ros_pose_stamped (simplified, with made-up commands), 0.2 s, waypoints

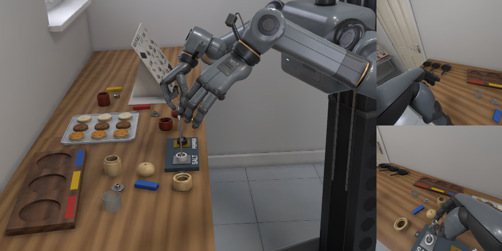R 532 -65 1048, 3 45 -89, 96 -27 -10, 0, tips 17 34 124, 24 58 124, 6 44 67, -13 41 60. L 599 338 1205, 15 -43 -89, -91 -41 5, 96, tips 17 13 122, 29 -106 123, 6 -107 125, -18 -107 121. Base. Camera 973 1288 1610, -30 -86 -41, -93 35 -6
right_pose: {position: {x: 0.5322, y: -0.0646, z: 1.0484}, orientation: {x: -0.782, y: -0.579, z: -0.147, w: 0.176}}
right_gripper: {position: 0.0002}
right_thumb: {thumb_x: 0.0174, thumb_y: 0.0341, thumb_z: 0.1238}
right_index: {index_x: 0.0245, index_y: 0.0578, index_z: 0.1245}
right_middle: {middle_x: 0.0056, middle_y: 0.0438, middle_z: 0.0666}
right_ring: {ring_x: -0.0134, ring_y: 0.0414, ring_z: 0.0596}
left_pose: {position: {x: 0.5992, y: 0.3375, z: 1.2052}, orientation: {x: 0.820, y: -0.522, z: 0.182, w: 0.148}}
left_gripper: {position: 0.0960}
left_thumb: {thumb_x: 0.0169, thumb_y: 0.0127, thumb_z: 0.1220}
left_index: {index_x: 0.0291, index_y: -0.1060, index_z: 0.1235}
left_middle: {middle_x: 0.0056, middle_y: -0.1069, middle_z: 0.1246}
left_ring: {ring_x: -0.0180, ring_y: -0.1070, ring_z: 0.1210}
base: {forward: 0.0000, left: 0.0000, turn_left: 0.000}

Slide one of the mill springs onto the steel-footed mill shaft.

right_pose: {position: {x: 0.5329, y: -0.0565, z: 1.0427}, orientation: {x: -0.777, y: -0.574, z: -0.162, w: 0.200}}
right_gripper: {position: 0.0010}
right_thumb: {thumb_x: 0.0186, thumb_y: 0.0381, thumb_z: 0.1229}
right_index: {index_x: 0.0244, index_y: 0.0543, index_z: 0.1234}
right_middle: {middle_x: 0.0056, middle_y: 0.0440, middle_z: 0.0658}
right_ring: {ring_x: -0.0135, ring_y: 0.0413, ring_z: 0.0597}
left_pose: {position: {x: 0.5996, y: 0.3370, z: 1.2054}, orientation: {x: 0.820, y: -0.523, z: 0.181, w: 0.146}}
left_thumb: {thumb_x: 0.0168, thumb_y: 0.0126, thumb_z: 0.1220}
